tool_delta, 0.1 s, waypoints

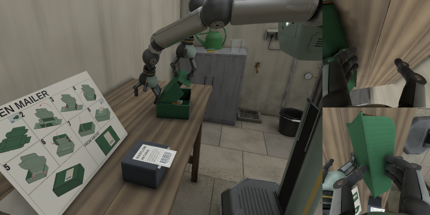R 101 274 958, -11 99 2, 98 11 -17, 45, tips 0 -32 145, 23 31 147, 0 31 146, -23 31 147. L -81 390 963, -15 93 34, -96 -21 17, 90, tips 0 55 145, 23 -53 146, 0 -53 147, -23 -53 147. Base. Camera 460, -1 43 90, 100 1 0

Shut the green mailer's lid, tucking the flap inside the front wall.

R499503510509500500501t500499500i500499500m500500500r500499500 L500500501500500500501t500499500i500499500m500500500r500499500
